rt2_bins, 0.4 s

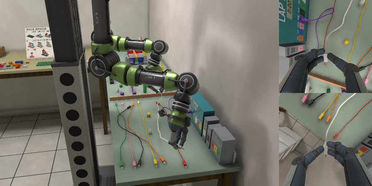R 323 -412 921, 4 5 -100, 63 77 6, 7, tips 0 -12 145, 12 12 146, -12 11 147. L 323 69 921, 25 -13 -96, -96 -14 -24, 5, tips 0 12 145, 12 -9 146, -12 -10 147. Base. Camera 132 -1151 1508, 6 90 -44, 100 -8 -2

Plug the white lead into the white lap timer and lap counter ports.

0 130 126 126 129 129 128 255 128 128 128 128 128 128 128 128 128 130 126 128 129 129 128 255 128 128 128 128 128 128 128 128 128 168 86 109
